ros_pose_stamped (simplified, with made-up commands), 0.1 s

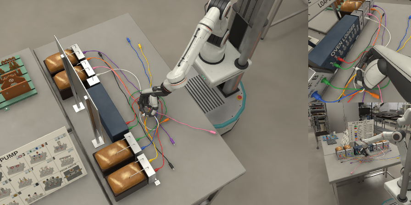R 686 233 59, 48 42 -77, 16 -90 -39, 0, tips 24 52 155, 26 78 157, 9 64 89, -14 61 80, -31 59 73. Base. Camera 1110 931 1583, -29 -42 -86, -86 51 4
pose: {position: {x: 0.6857, y: 0.2328, z: 0.0594}, orientation: {x: -0.940, y: -0.026, z: -0.262, w: 0.217}}
gripper: {position: 0.0000}
thumb: {thumb_x: 0.0244, thumb_y: 0.0516, thumb_z: 0.1545}
index: {index_x: 0.0261, index_y: 0.0776, index_z: 0.1565}
middle: {middle_x: 0.0091, middle_y: 0.0640, middle_z: 0.0891}
ring: {ring_x: -0.0140, ring_y: 0.0607, ring_z: 0.0798}
little: {little_x: -0.0309, little_y: 0.0591, little_z: 0.0725}
base: {forward: 0.0000, left: 0.0000, turn_left: 0.000}

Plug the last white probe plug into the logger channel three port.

pose: {position: {x: 0.7022, y: 0.2068, z: 0.0554}, orientation: {x: -0.939, y: 0.037, z: -0.266, w: 0.213}}
thumb: {thumb_x: 0.0264, thumb_y: 0.0658, thumb_z: 0.1478}
index: {index_x: 0.0295, index_y: 0.0637, index_z: 0.1482}
middle: {middle_x: 0.0091, middle_y: 0.0638, middle_z: 0.0892}
ring: {ring_x: -0.0142, ring_y: 0.0607, ring_z: 0.0795}
little: {little_x: -0.0298, little_y: 0.0585, little_z: 0.0730}
base: {forward: 0.0002, left: 0.0000, turn_left: 0.000}
